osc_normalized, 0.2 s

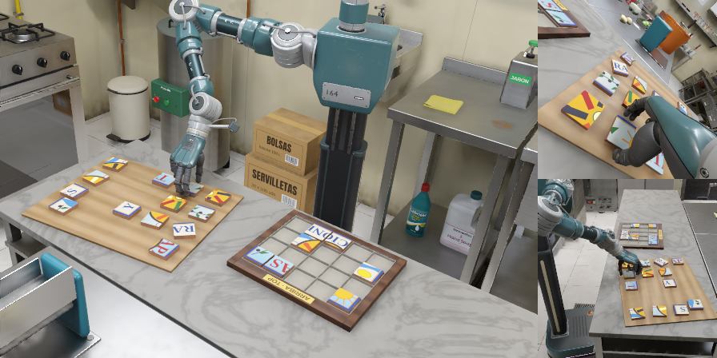R 335 -343 29, 0 0 -100, 100 -8 0, 62, tips 15 8 125, 24 86 126, 7 85 126, -10 40 66, -21 39 60. Base. Camera 1572 273 897, -82 -26 -52, -34 94 6

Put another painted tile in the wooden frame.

[0.000, 0.001, -0.017, 0.000, 0.000, 0.000, -0.31, 0.000, 0.000, 0.000, 0.000, 0.000, 0.000, 0.000, 0.000, 0.000, 0.000, 0.000, 0.000, 0.000, 0.000, 0.000, 0.000, 0.000, 0.000]
